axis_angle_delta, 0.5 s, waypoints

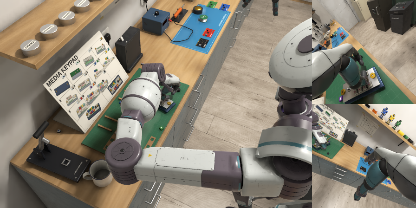R 327 -561 405, 0 0 -100, 100 -9 0, 119, tips 21 -14 152, 30 130 154, 6 130 155. L 595 -175 49, 2 5 -100, 24 97 5, 10, tips 24 -37 134, 26 -80 135, 8 -54 93. Camera 262 696 1097, 27 -58 -77, -90 -43 1

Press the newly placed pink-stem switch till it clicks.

right position: 0.0 0.0 0.0; thumb: 0.0 0.0 0.0; index: 0.0 0.0 0.0
left position: 0.0 0.0 -2.0; gripper: 1.0; thumb: 0.0 0.0 0.0; index: 0.0 0.0 0.0; middle: 0.0 0.0 0.0
